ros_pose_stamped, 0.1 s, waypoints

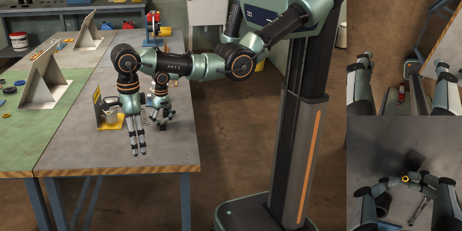R 446 -249 11, 0 0 -100, 97 24 0, 13, tips 0 -16 129, 12 14 131, -12 14 130. L 657 238 258, 0 0 -100, 0 -100 0, 126, tips 0 75 145, 12 -74 147, -12 -74 147. Base. Camera 769 1051 745, -25 -85 -46, -95 30 -4
right_pose: {position: {x: 0.4456, y: -0.2491, z: 0.0109}, orientation: {x: -0.617, y: -0.787, z: 0.001, w: 0.002}}
right_gripper: {position: 0.0125}
right_thumb: {thumb_x: 0.0000, thumb_y: -0.0155, thumb_z: 0.1292}
right_index: {index_x: 0.0115, index_y: 0.0139, index_z: 0.1305}
right_middle: {middle_x: -0.0115, middle_y: 0.0143, middle_z: 0.1301}
left_pose: {position: {x: 0.6567, y: 0.2383, z: 0.2578}, orientation: {x: -1.000, y: 0.000, z: 0.001, w: 0.001}}
left_gripper: {position: 0.1261}
left_thumb: {thumb_x: 0.0000, thumb_y: 0.0751, thumb_z: 0.1454}
left_index: {index_x: 0.0115, index_y: -0.0741, index_z: 0.1465}
left_middle: {middle_x: -0.0115, middle_y: -0.0741, middle_z: 0.1465}
base: {forward: 0.0000, left: 0.0000, turn_left: 0.000}

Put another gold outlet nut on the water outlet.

right_pose: {position: {x: 0.4453, y: -0.2493, z: 0.0083}, orientation: {x: -0.614, y: -0.789, z: -0.001, w: 0.003}}
right_gripper: {position: 0.0130}
right_thumb: {thumb_x: 0.0000, thumb_y: -0.0157, thumb_z: 0.1293}
right_index: {index_x: 0.0115, index_y: 0.0146, index_z: 0.1311}
right_middle: {middle_x: -0.0115, middle_y: 0.0145, middle_z: 0.1302}
left_pose: {position: {x: 0.6565, y: 0.2374, z: 0.2580}, orientation: {x: -1.000, y: 0.000, z: 0.001, w: 0.001}}
base: {forward: -0.0003, left: 0.0000, turn_left: 0.001}
